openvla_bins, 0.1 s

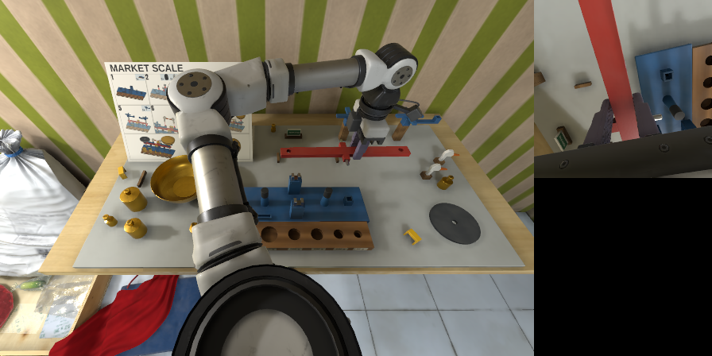R 238 -75 606, 0 61 79, 1 79 -61, 28. Base. Head 0 52. Camera 586, 0 -61 -79

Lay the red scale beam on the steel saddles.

111 137 122 128 128 128 1 128 128 128 128 128
